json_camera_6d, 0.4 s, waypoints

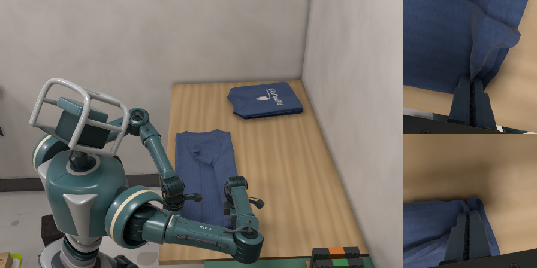R 127 343 1641, 3 80 60, 2 60 -80, 3. L -90 348 1646, 3 80 60, 2 60 -80, 3. Base. Camera 2079, -3 -80 -60
{"right": {"position": [0.127, 0.343, 1.641], "rotation": [0.999, -0.035, -0.001, 0.020, 0.599, -0.800], "gripper": 0.003}, "left": {"position": [-0.090, 0.348, 1.646], "rotation": [0.999, -0.036, -0.001, 0.021, 0.603, -0.798], "gripper": 0.003}, "base": [0.000, 0.000, 0.000]}

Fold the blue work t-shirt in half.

{"right": {"position": [0.126, 0.325, 1.634], "rotation": [0.999, -0.034, -0.001, 0.020, 0.601, -0.799], "gripper": 0.005}, "left": {"position": [-0.091, 0.330, 1.639], "rotation": [0.999, -0.034, 0.000, 0.020, 0.604, -0.796], "gripper": 0.005}, "base": [0.000, 0.000, 0.000]}
